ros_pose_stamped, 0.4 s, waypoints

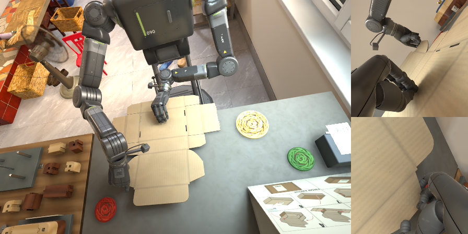R 583 -285 53, -27 -28 -92, 96 -9 -25, 30, tips 16 16 107, 16 79 108, 6 43 75, -10 40 66, -21 39 60. L 342 -109 13, 74 -6 -67, -57 48 -67, 0, tips 13 -48 121, 22 -52 126, 4 -52 127, -12 -48 122, -28 -50 109. Base. Camera 789 24 802, -49 -7 -87, 18 97 -17
right_pose: {position: {x: 0.5825, y: -0.2853, z: 0.0534}, orientation: {x: 0.712, y: 0.673, z: -0.199, w: 0.011}}
right_gripper: {position: 0.0301}
right_thumb: {thumb_x: 0.0160, thumb_y: 0.0162, thumb_z: 0.1068}
right_index: {index_x: 0.0157, index_y: 0.0791, index_z: 0.1080}
right_middle: {middle_x: 0.0060, middle_y: 0.0434, middle_z: 0.0746}
right_ring: {ring_x: -0.0100, ring_y: 0.0405, ring_z: 0.0660}
right_little: {little_x: -0.0215, little_y: 0.0390, little_z: 0.0600}
left_pose: {position: {x: 0.3420, y: -0.1091, z: 0.0126}, orientation: {x: -0.455, y: 0.793, z: -0.231, w: 0.333}}
left_gripper: {position: 0.0000}
left_thumb: {thumb_x: 0.0126, thumb_y: -0.0482, thumb_z: 0.1207}
left_index: {index_x: 0.0220, index_y: -0.0515, index_z: 0.1260}
left_middle: {middle_x: 0.0043, middle_y: -0.0523, middle_z: 0.1267}
left_ring: {ring_x: -0.0125, ring_y: -0.0479, ring_z: 0.1218}
left_little: {little_x: -0.0279, little_y: -0.0498, little_z: 0.1095}
base: {forward: 0.0000, left: 0.0000, turn_left: 0.000}

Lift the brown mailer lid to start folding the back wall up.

right_pose: {position: {x: 0.5285, y: -0.2814, z: 0.1385}, orientation: {x: 0.702, y: 0.689, z: -0.178, w: 0.012}}
right_gripper: {position: 0.0288}
right_thumb: {thumb_x: 0.0162, thumb_y: 0.0165, thumb_z: 0.1064}
right_index: {index_x: 0.0154, index_y: 0.0755, index_z: 0.1073}
right_middle: {middle_x: 0.0060, middle_y: 0.0433, middle_z: 0.0745}
right_ring: {ring_x: -0.0101, ring_y: 0.0408, ring_z: 0.0659}
right_little: {little_x: -0.0210, little_y: 0.0389, little_z: 0.0603}
left_pose: {position: {x: 0.3410, y: -0.1082, z: 0.0058}, orientation: {x: -0.455, y: 0.796, z: -0.225, w: 0.330}}
left_gripper: {position: 0.0004}
left_thumb: {thumb_x: 0.0156, thumb_y: -0.0467, thumb_z: 0.1217}
left_index: {index_x: 0.0207, index_y: -0.0436, index_z: 0.1230}
left_middle: {middle_x: 0.0045, middle_y: -0.0457, middle_z: 0.1235}
left_ring: {ring_x: -0.0124, ring_y: -0.0471, ring_z: 0.1217}
left_little: {little_x: -0.0277, little_y: -0.0491, little_z: 0.1094}
base: {forward: -0.0002, left: 0.0001, turn_left: 0.000}
